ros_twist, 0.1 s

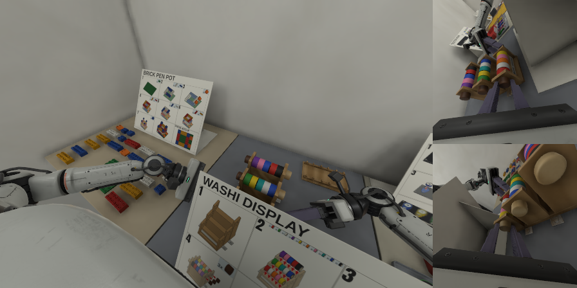R 406 -17 61, -51 79 -33, 55 0 -84, 31. L 405 152 61, 38 -79 -47, -78 0 -63, 31. Base. Camera 144 43 513, 67 39 -63, 51 -86 0

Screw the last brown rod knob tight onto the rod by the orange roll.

right_twist: {linear: {x: 0.000, y: 0.000, z: 0.000}, angular: {x: 0.00, y: 0.00, z: 0.00}}
right_gripper: {position: 0.020}
left_twist: {linear: {x: 0.007, y: 0.003, z: -0.007}, angular: {x: 0.02, y: -0.01, z: -0.03}}
left_gripper: {position: 0.020}
cmd_vel: {linear: {x: 0.000, y: 0.000}, angular: {z: 0.00}}
